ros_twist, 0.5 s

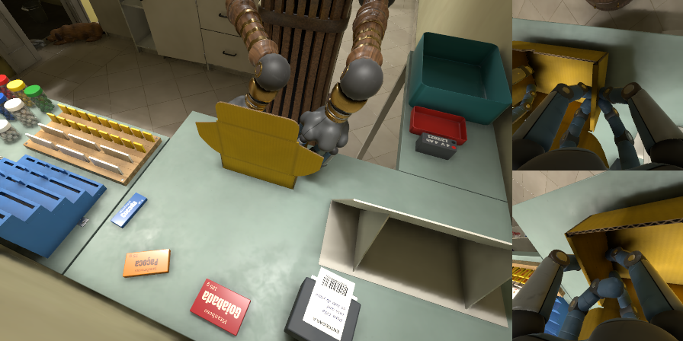R 568 -85 845, 10 -39 -92, 88 46 -10, 43, tips 0 -24 179, 33 0 185, 7 39 186, 26 0 114. L 569 140 864, 4 -27 -96, -72 66 -22, 13, tips 0 15 177, 17 -2 178, 3 -18 178, -13 1 176. Base. Camera 1060 137 1463, -55 -16 -82, -28 96 1

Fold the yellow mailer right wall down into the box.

right_twist: {linear: {x: -0.001, y: 0.000, z: 0.001}, angular: {x: 0.00, y: 0.00, z: 0.00}}
right_gripper: {position: 0.021}
right_thumb: {thumb_x: 0.000, thumb_y: 0.008, thumb_z: -0.002}
right_index: {index_x: -0.018, index_y: -0.003, index_z: -0.003}
right_middle: {middle_x: 0.000, middle_y: -0.023, middle_z: -0.002}
right_ring: {ring_x: 0.000, ring_y: 0.000, ring_z: 0.000}
left_twist: {linear: {x: 0.000, y: 0.000, z: 0.000}, angular: {x: 0.00, y: 0.00, z: 0.00}}
left_gripper: {position: 0.000}
left_thumb: {thumb_x: 0.000, thumb_y: 0.000, thumb_z: 0.000}
left_index: {index_x: 0.000, index_y: 0.000, index_z: 0.000}
left_middle: {middle_x: 0.000, middle_y: 0.000, middle_z: 0.000}
left_ring: {ring_x: 0.000, ring_y: 0.000, ring_z: 0.000}
cmd_vel: {linear: {x: 0.000, y: 0.000}, angular: {z: 0.000}}
